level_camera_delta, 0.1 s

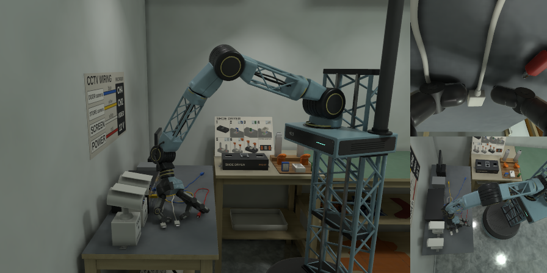R -112 604 1185, 23 88 -41, 95 -11 31, 26, tips 0 -25 157, 30 125 157, 0 24 160, -30 125 157. Camera 611, 0 21 98, 100 -1 0

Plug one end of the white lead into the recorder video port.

R503503492500500499502t500498502i500499501m500500500
